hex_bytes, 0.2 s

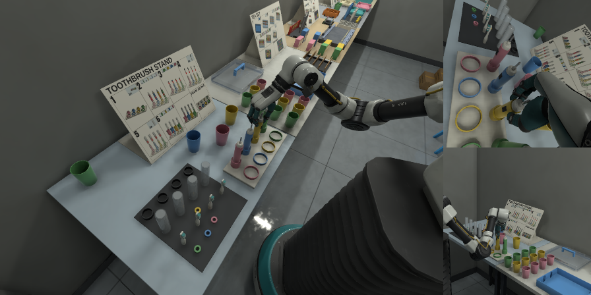R 185 523 590, 1 100 -1, -92 0 -39, 20, tips 15 26 124, 24 61 126, 6 62 125, -10 43 56, -22 42 51. Base. Camera 643, 6 76 65, 100 -8 0

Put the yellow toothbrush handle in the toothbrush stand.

8017FA809800800800F2B800800800800800800800800800800800800800800800800800800
